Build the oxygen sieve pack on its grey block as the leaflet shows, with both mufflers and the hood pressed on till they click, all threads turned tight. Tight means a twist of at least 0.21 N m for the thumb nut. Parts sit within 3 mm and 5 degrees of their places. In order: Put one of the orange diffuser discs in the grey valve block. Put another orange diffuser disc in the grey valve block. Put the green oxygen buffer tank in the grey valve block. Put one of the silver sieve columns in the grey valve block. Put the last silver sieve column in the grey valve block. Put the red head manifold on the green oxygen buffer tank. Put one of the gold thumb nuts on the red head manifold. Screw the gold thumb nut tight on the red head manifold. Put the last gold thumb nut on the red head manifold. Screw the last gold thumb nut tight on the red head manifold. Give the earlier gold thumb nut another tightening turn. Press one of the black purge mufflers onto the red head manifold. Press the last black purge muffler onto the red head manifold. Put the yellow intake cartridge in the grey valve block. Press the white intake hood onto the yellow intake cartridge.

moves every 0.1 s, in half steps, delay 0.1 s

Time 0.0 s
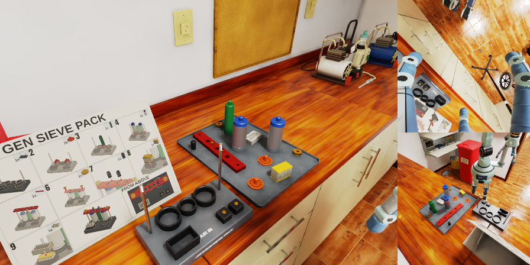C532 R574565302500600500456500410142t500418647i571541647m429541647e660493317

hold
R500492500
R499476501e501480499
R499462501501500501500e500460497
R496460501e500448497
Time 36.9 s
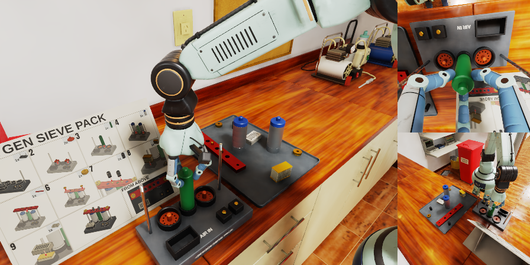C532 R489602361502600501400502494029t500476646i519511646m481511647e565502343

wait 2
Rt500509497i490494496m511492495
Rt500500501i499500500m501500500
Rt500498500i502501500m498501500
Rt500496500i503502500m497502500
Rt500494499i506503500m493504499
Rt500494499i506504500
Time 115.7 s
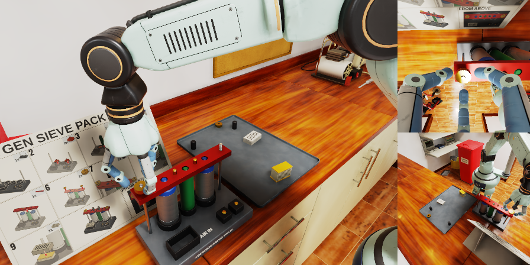C532 R468587344500600500599500515043t500470646i526515647m475515646e554510336

R534478590498462499500
R541500608497440497500
R544516618500424496500
R544524618500412496500
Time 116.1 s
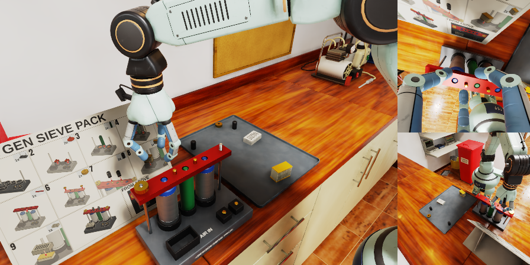C532 R476584364501600499588499548043t500470646i526515647m474515646e558508343

R545530619500408496500
R544530616500410496500
R544530616500410496500
R544532616502408496500
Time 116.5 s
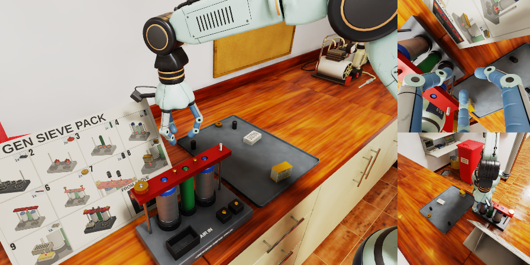C532 R485590390504600500538498592043t500470646i526515647m474515646e560509354

R543532615503408497500
R543530615504408495500
R544532616504408495500
R544532616503408497500
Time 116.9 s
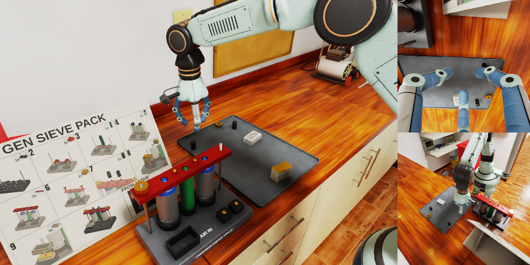C532 R494597416505600505470497595043t500470646i526515647m474515646e562514364

R546532617505408498500
R546530617505408498500
R544532616504408500500
R543534615504410500500
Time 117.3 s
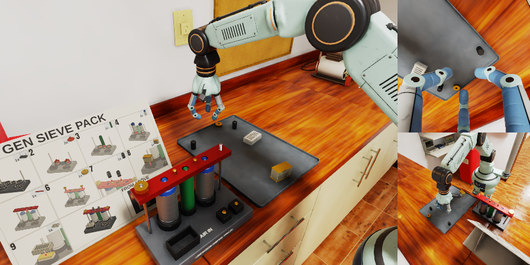C532 R504604442501600510416495554043t500470646i526515647m474515646e565520376

R545538614506410501500
R543542609505416502500
R537548598504434502500
R529552581502456501500
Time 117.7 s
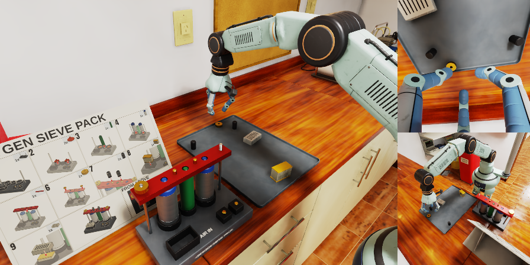C532 R513613467493599510400493493043t500470646i526515647m474515646e569531390

R519552555502474501500
R510546531502488501500
R503526512
R501508503502500501500
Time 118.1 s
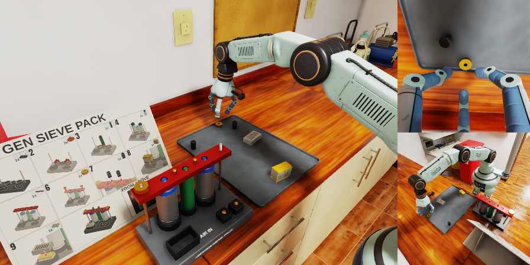C532 R517623477491599509403493476043t500470646i526515647m474515646e570546399

hold
hold
R498510495
R497524492
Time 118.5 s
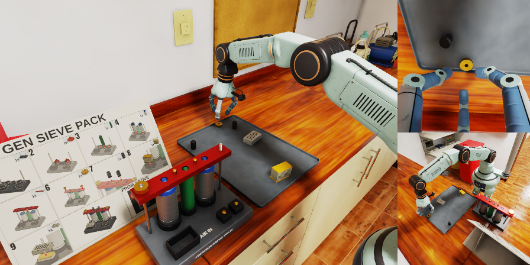C532 R517624477490599510403493476043t500470646i526515647m474515646e570546399

R497536492
R499542493
R500538496
R501530498
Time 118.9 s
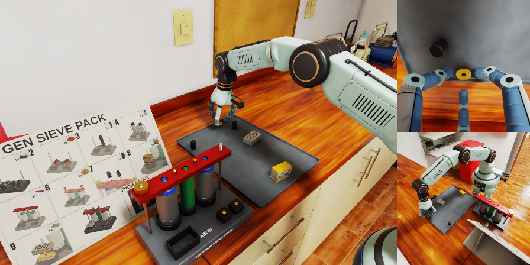C532 R517632475490599510403493476043t500470646i526515647m474515646e570547399

R505516494
R510504487
R512498483
R514500484
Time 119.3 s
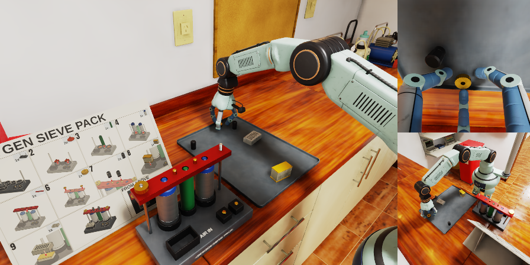C532 R518635474490599510403493477043t500470646i526515647m474515646e570546399

R514502484
R511502485
R506504492
R500506500
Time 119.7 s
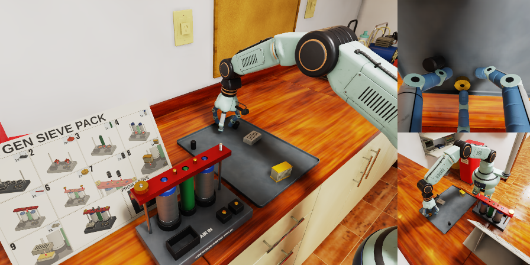C532 R520635471490599510403493477044t500470646i526515647m473515646e571540397

R498508505
R496510505m502499500
hold
Rm502499500
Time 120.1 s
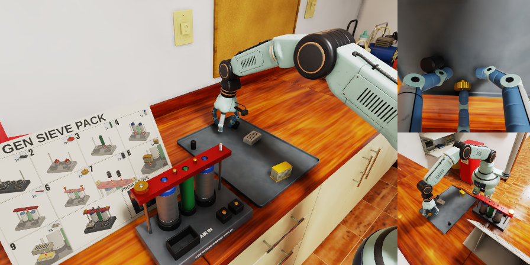C532 R520636471490599510403493477044t500470646i526515647m473515646e571541397

hold
Rm502499500
hold
R498502504
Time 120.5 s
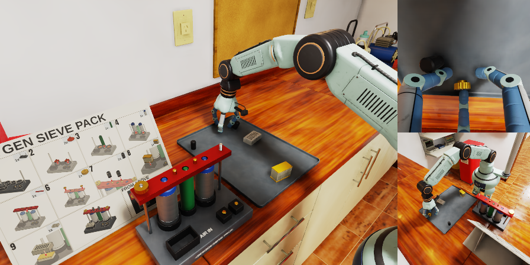C532 R520636471490599510403493477043t500470647i526515647m475515647e571542398

R497502507
R498502505
Rm499500500
R499502502
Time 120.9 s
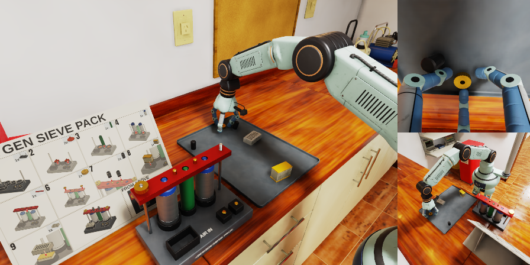C532 R519636472490599510403493477042t500470646i526515646m476514647e570543398

Rm499501500
hold
Rt500505500i496498500m504498500
hold
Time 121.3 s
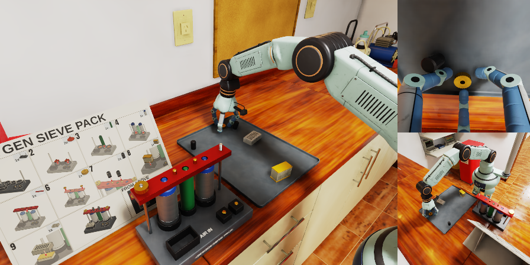C532 R519636472490599510403493477043t500470646i526515646m475515647e570543398

Rm504497500
Rt500504500i496498500m504497500
Rt500504500i496498500m504497500
Rt500504500m504498500
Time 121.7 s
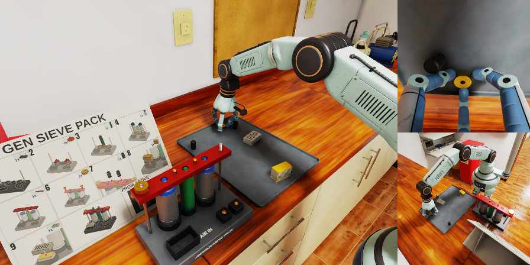C532 R519636472490599510403493477031t500476646i521512646m480512647e570543398

Rt500504500i496498500m505498500
Rt500499500i496498500m500500499
Ri496498500m500500499
Rt500504498i497498498m506496497
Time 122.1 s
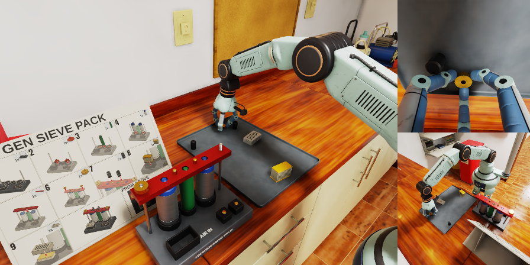C532 R519636472490599510403493477027t500478647i518511647m481511647e570543398

Rt500510497i492495496m512493495
Rt500512496i490494494m515492494
Rt500510497i490494495m512492495
hold
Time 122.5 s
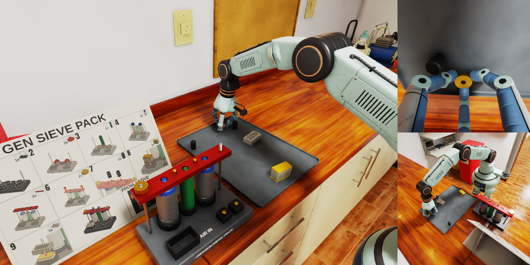C532 R519636472490599510403493477024t500479646i517510646m483511646e570543398

Rt500509496
hold
hold
R500484500
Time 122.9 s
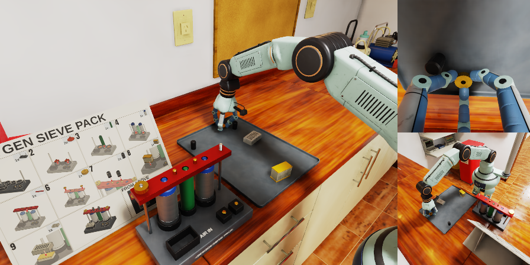C532 R519636472490599510403493477024t500479646i517510646m483511647e570543398

R500466496500498500500
R498446484500492500500
R498436466500484500500
R495426443500466500500
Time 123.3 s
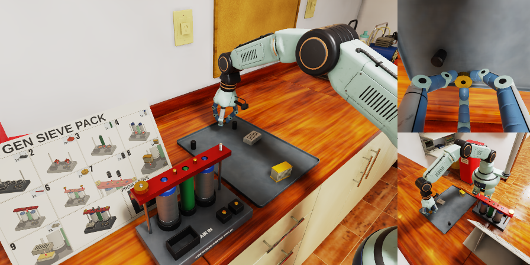C532 R519628470490599510404493472024t500479646i517510646m483510647e571539396

R494424421500448500500t500510496i489494495m512491494
R492428405500436500500
R491434397499430497500t500511495i487493493m514490492
R490436395499428497500t500512495i486492493m515490492
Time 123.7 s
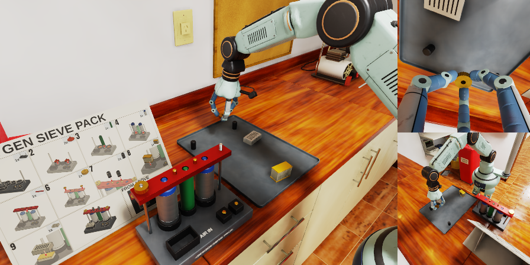C532 R518612452487599506422493437024t500479646i517510646m483510647e574520385

R488438394498428499500t500513494i485492492m516489491
R488440394496428498500
R490440395496428498500
R490440395498430499500
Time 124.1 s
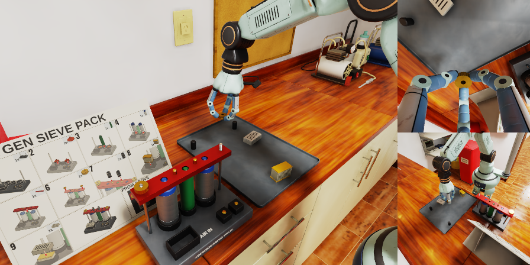C532 R516599429486599499466494406023t500480646i516510646m483510646e578506371

R490440395498430499500
R488438394498428499500
R488440394496428498500
R488442394496430498500
